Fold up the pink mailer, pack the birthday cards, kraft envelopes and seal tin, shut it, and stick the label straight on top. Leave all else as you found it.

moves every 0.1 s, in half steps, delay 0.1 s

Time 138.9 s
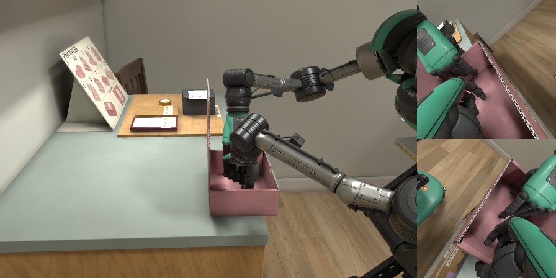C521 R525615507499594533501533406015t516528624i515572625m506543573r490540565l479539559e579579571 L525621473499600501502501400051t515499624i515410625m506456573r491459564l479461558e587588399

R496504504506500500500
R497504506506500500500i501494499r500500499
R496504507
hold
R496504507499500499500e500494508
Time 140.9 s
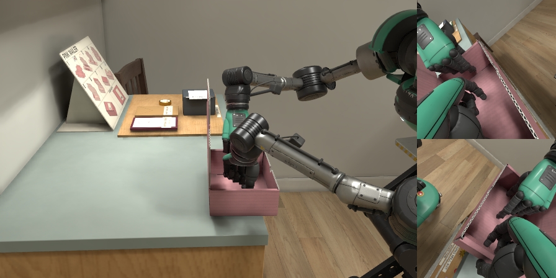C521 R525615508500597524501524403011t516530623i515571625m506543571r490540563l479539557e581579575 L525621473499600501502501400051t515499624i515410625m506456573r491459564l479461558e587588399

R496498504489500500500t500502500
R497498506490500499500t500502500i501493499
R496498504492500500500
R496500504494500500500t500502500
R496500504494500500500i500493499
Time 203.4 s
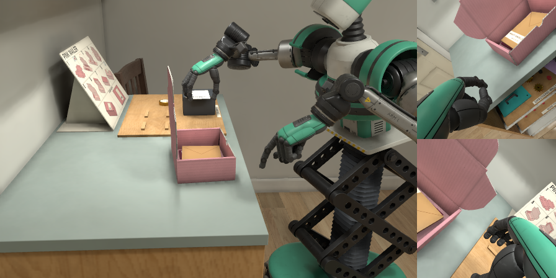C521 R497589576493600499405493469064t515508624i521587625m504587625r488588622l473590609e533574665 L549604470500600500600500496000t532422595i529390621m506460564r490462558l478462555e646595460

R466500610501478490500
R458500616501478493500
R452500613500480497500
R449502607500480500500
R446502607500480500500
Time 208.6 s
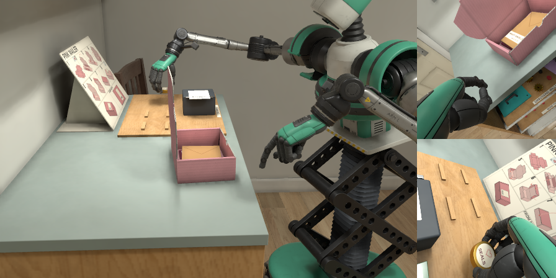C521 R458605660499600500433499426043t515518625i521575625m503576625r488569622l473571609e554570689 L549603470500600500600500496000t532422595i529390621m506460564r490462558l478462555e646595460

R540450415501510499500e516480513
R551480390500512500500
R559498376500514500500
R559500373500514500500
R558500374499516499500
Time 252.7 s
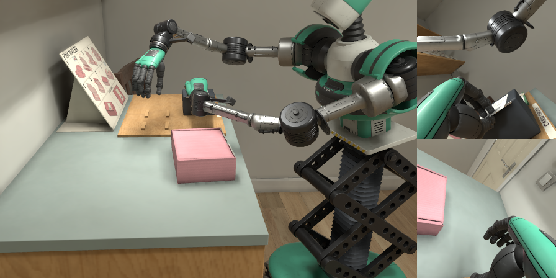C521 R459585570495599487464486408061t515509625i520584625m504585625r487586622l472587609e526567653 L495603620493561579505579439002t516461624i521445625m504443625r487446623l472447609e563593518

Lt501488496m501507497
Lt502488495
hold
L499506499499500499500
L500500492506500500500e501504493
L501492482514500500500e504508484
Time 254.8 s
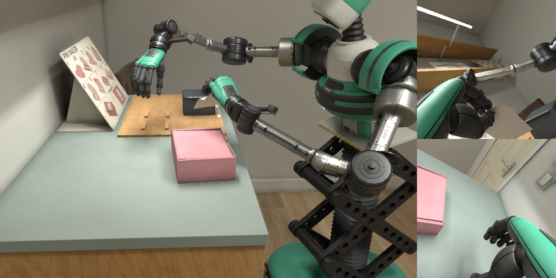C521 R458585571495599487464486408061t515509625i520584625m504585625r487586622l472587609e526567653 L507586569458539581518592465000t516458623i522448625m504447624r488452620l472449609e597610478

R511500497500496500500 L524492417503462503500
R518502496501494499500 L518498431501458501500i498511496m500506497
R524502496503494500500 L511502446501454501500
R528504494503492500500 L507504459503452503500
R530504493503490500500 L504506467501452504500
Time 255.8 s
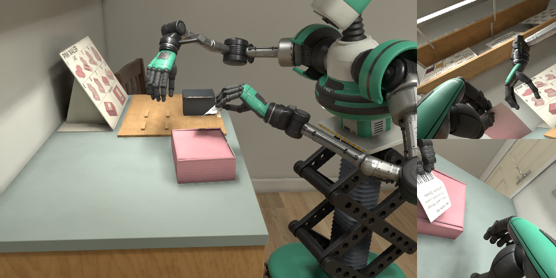C521 R470587568498600490475490404061t515509625i520584625m504585625r487586622l472587609e527569655 L511586538410535526533594490000t515458623i521448625m504447624r488452620l472449609e624609467

R530504493503490500500 L499508473500452503500e496552549
R530504493503490497500 L497506472500452503500e491552557
R527504493503492497500 L497506475500454503500
R518500496 L499504484501470501500
R507500499500498500500 L500502494500488500500
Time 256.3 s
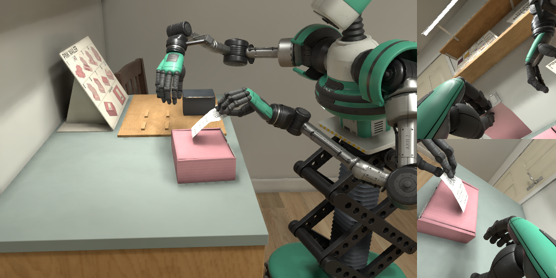C521 R478588566499600493483493402061t515509625i520584625m504585625r487586622l472587609e528569656 L510588530406533488532595504000t515458623i521448625m504447624r488452620l472449609e623620479

hold
Li499512495l500501500
R501500496 L500500500
R510508479506494500500 L493510501500498500500
R518518462510490499500 L489522503500494500500
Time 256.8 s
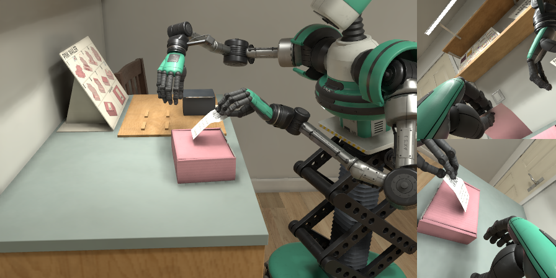C521 R478588565499600493484493402061t515509625i520584625m504585625r487586622l472587609e528570656 L510588530407533486532595505000t516458623i522448625m504447624r488452620l472450609e622622481

R524524448513486499500 L486532503500494500500
R524524445513486499500 L487536501500494500500
R525520441513486499500e484490445 L489540500
R525516438511488500500 L492544500
R524516436508492500500 L494540500
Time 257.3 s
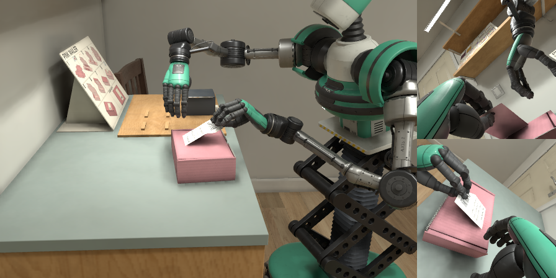C521 R484594552500600504496504400061t515509625i520584625m504585625r487586622l472587609e524569644 L507597530407533481532595506000t516458623i522448625m504447624r488452620l472450609e622625485

R523518438 L497528500
R523522441 L499522499
R521526445 L500518500
R516528456 L500510500
R510530470 L500504500
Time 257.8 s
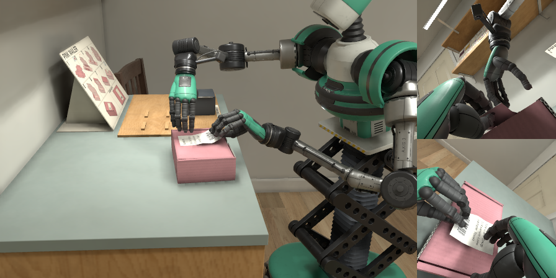C521 R490599537501600507498507400061t515509625i520584625m504585625r487586622l472587609e523569632 L507604530407533481532595506000t516458623i522448625m504447624r488451621l472450609e624625485

R506532486
R503530494 Lt501490496i498509496m501505498
R501522501i501501500 L497496500t500496499i499503499m500502499r500501500
R500520503i501502500 L497492500t500501500i500499500m500499500r500499500l500499500
Ri501503501 L497490500i501498500m500498500l500498500
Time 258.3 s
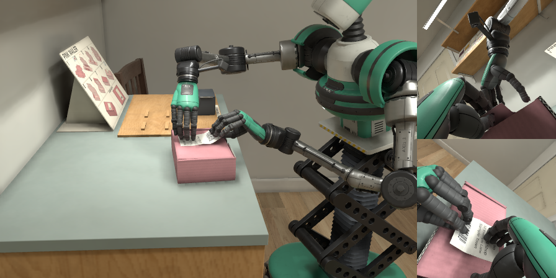C521 R491603534500600505498505400060t515509625i520583625m504584625r487586622l472587609e523572630 L506604530407533481532594506000t516459623i522448625m504447624r487450621l472450609e624625485

L499490499t500501500i501498500m500497500r500498500l500497500
Ri501504501 L499490499t500501499i501497500m500497500r500497500l500497500
Ri501505500 L500490500t501503499i500493500m500495500r500493500l500495500
Lt500504499i499493500m500495500r500491500l500489500
Ri501505500m500502501 Lt500504500m500496501r500492500l500491500
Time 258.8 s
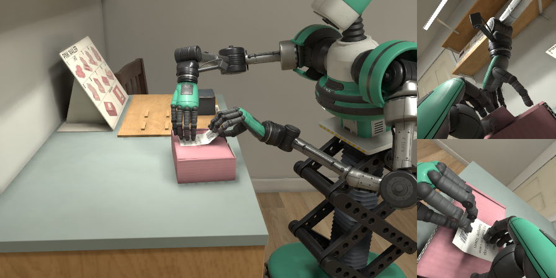C521 R491604534500600504498504400060t515509625i521582625m504584625r487586622l472587609e523573630 L506602530407533482532595506010t515467624i523442625m504442624r488444621l472445609e623625485

Ri501506500 Ll500494500
Lt501501500i499499500
Ri501506500 Lm500499500
Rm500502502 Lt501498500
Lt500497500
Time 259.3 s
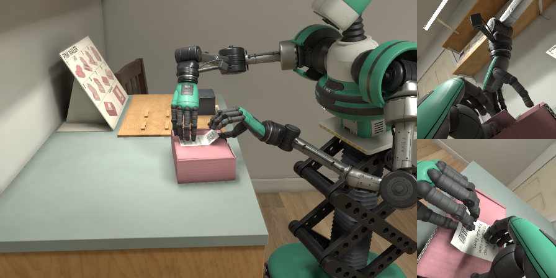C521 R491604534500600504498504400061t515509625i522585625m504584624r487586622l472587609e523573630 L506602530407533482532595506019t515472624i521439625m504439625r488438621l472437609e623625485

L501500499
Rm500503502 L503500500t500497500
Ri500502500 L506498500t500496499
Ri499501500 L506498500t500496499
R500518503507500499500 Lt500495499
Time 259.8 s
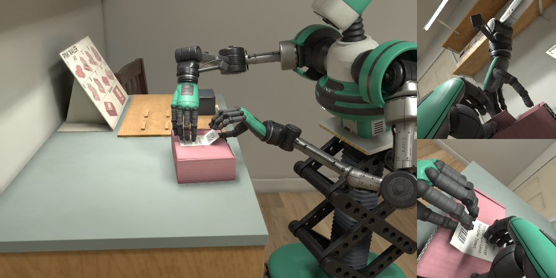C521 R491604534499600504498504400062t515509625i522587625m504584625r487586622l472587609e523573630 L507602530407533482532594506019t515472625i521439625m504438625r488438621l472437609e623625485

Ri499500501m500504503
Lt500494499
Lt500497499
Ri499499500m500505502
Lt500501500
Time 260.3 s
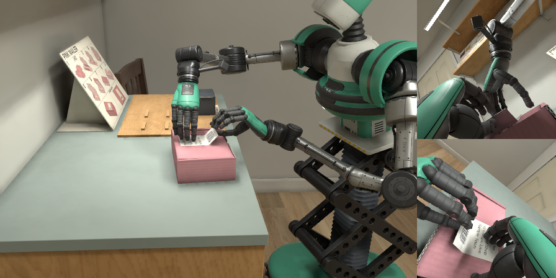C521 R491603534499600504498504400061t515509625i521586626m504584625r487586622l472587609e523572630 L508601530407533481532595506013t515467624i521439625m504438625r488438621l472437609e624625485

L500500500
Rm500506502 L503500500
Ri500499499 L506502500
Ri500498499 L506502500
L506502500
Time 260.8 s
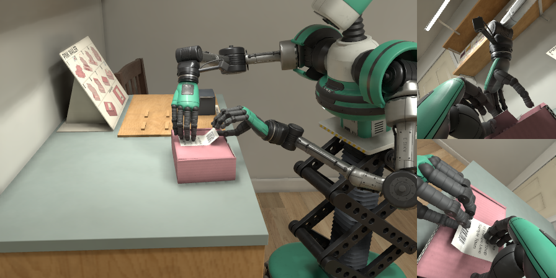C521 R491603534499600504498504400061t515509625i521585625m504584625r487586622l472587609e523572630 L509601531407533482532595506014t515467624i521439625m504438625r488438621l472437609e624625485

Rm501507501 L508502500
L513500501
L516500501
Ri500501500m500507502 L518498501
L518500501
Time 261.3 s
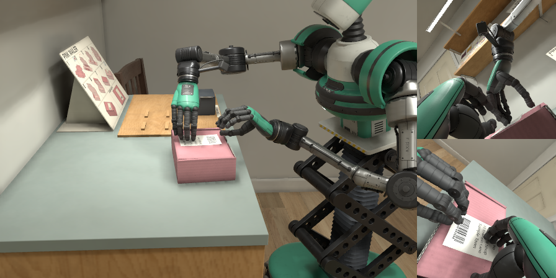C521 R491604534499600504498504400061t515509625i521584625m504584625r487586622l472587609e523572630 L512601531407533481532595506014t515467624i521439625m504438625r488438621l472437609e627625484

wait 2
Ri501500501m500507503
hold
Ri501501501
hold
Ri500501500m500508502
L496502499
hold
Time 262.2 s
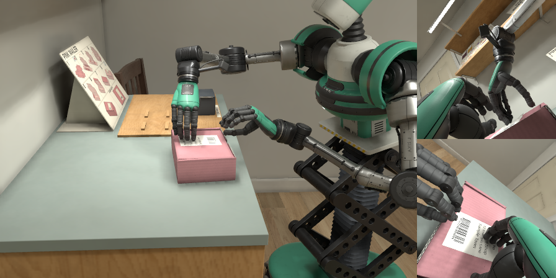C521 R491603534499600504498504400061t515509625i521584626m504584625r487586622l472587609e523572630 L514601531407533481532595506014t515467624i521439625m504438625r488438621l472437609e628625484

hold
Ri500501499 L497502497
hold
R500512503 L506496489
R501500504e500486500 L520486469
R511492506i500499501m500508502e500486503 L530478448500496500500t500507500i500493500m500493500r500493501l501493500
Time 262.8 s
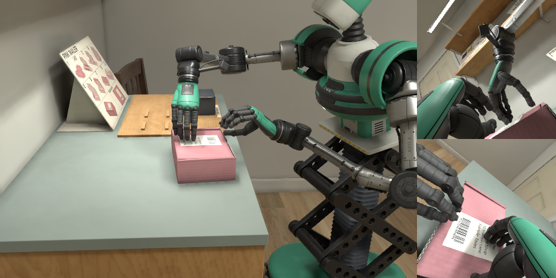C521 R491603534499600505498505400061t515509625i521585625m504585625r487586622l472587609e523572630 L515601531407533481532595506014t515467624i521439625m504438625r488438621l472437609e629624483

R527490504i500499500e500492508 L530476431500490503500t500513500i500488500m500488500r500489500l500489500
R535496504m500504500e500500514 L523476421499486504500t500517500i500484500m500485500r500486500l501485500
R537502506m500495499 L518478417499482504500t500517500i500483500m500483500r500487500l500484500
R527512504m500493498 L514478418499480504500t500513500i500488500r500487500l500487500
R514522503m500493498 L514480421499480504500m500493500r500491500
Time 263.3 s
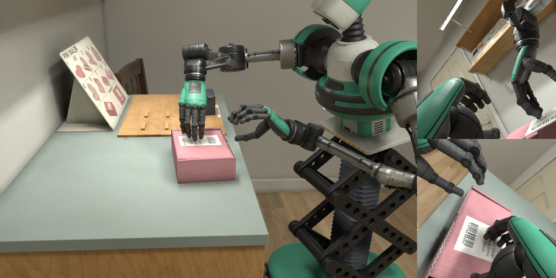C521 R497602535500600507498507400064t515509625i521584625m504592627r487586622l472587609e523571633 L521595513409531474530595508049t515485624i521421625m504421625r487423621l473419610e638615473

R504524501 L510484439499484504500
L506492469
R501510504m501498501 L501496476499492501500
R506498506i500501501 L504490459499488501500e507480484
R517488506m501497502 L507486448500486503500
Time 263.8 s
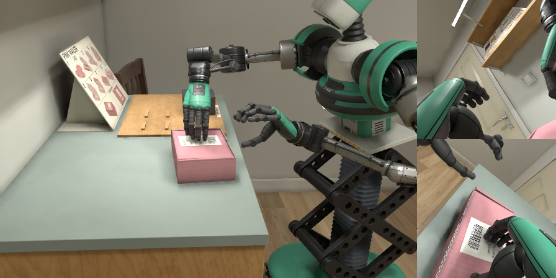C521 R499604535499600505498505400062t515509625i521584625m503586624r487586622l472587609e523572635 L523592499411528463526596510063t515492624i521415625m504415625r487414621l472412609e641610469

R533484504 L507488456500490503500
R540490506m500499500 L506494475499494501500
R537504506m500501500
R525518506
R511526503m500501500 L500500500
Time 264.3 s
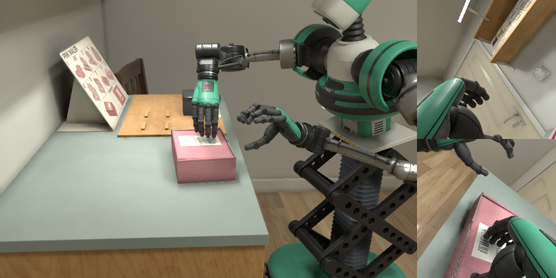C521 R506602537500600507498507400061t515509625i521585626m504584626r487586622l472587609e523572637 L525589490414526456523597511063t515492624i521415625m504415625r487414621l472412610e643605466

R503524500
R501520501m500501500
R500506506
R497486511
R492464525t500494500i500506500m500508501r500506500l501504499 Lt500504500i500495500m500495500r500495500l500496499
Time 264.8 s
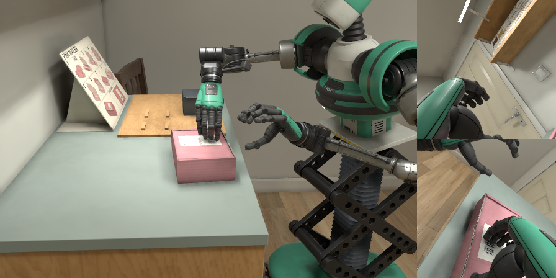C521 R508604537500600505498505400061t515509625i521586626m504585625r487586622l472587609e524573639 L525589490414526456523597511063t515492624i521415625m504415625r487414621l472412609e643605466

R486446545t500488499i500512499m500513500r500512500l500508497e501472530 Lt500505500i500494500
R476444564500502500500t500484499i500516499m500516500r500513500l500512495 Li500496500r500496500l500496499
R466448574496504501500t500483498i500513499m500516499r500513499l500511495
R458454576492510500500t500483495i500515495m500516496r500517496l500515491
R452458579489516500500t500485493i500514492m500516492r500519492l499515489
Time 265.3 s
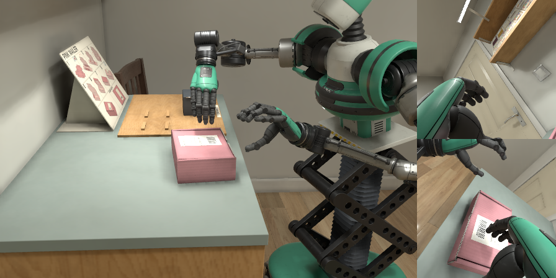C521 R503593549499600505496505400096t515491624i521603625m504603625r487601622l472600605e525569647 L525589490414526456523597511072t515497624i521410625m504410625r487409622l472408608e643605466

R448460581486518500500t502484491i500517489m500516489r500518490l498516487
R448460581484520501500t498484488i500520485m500513489r500515489l497516485
R459470564487516501500t497488489i500513489m500511491e523494548
R479484533t498493493r500507494l499506493e513492527
Rt499498497l499503496
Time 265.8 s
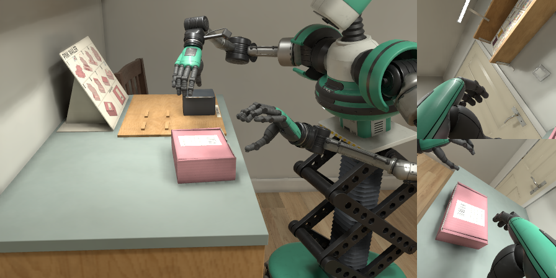C521 R490583568499600493482493402096t514466609i521629609m504627611r487627608l470622587e531568663 L525589490414526456523597511073t515497624i521410625m504410625r487409622l472408608e643605466

Rt502499499
hold
hold
hold
L503498503
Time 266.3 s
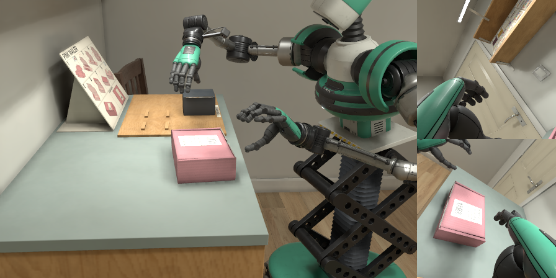C521 R490582569499600493481493402096t515464606i521630607m504630609r487631605l470624585e531567664 L525589490414526456523597511073t515497624i521410625m504410625r487409622l472408608e643605466

hold
hold
hold
hold
hold
